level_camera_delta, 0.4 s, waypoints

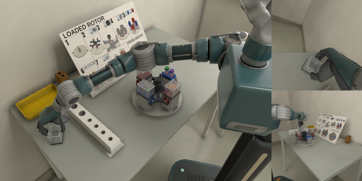R -348 753 516, 1 100 -1, -99 0 -14, 48, tips 15 15 124, 24 79 126, 6 78 125, -10 41 66, -21 39 60. Base. Camera 1583, -1 71 71, 100 1 0

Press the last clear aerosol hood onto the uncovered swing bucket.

R500503500500500500494t499501500i500494500m500497500r500500500l500500500 B500500500
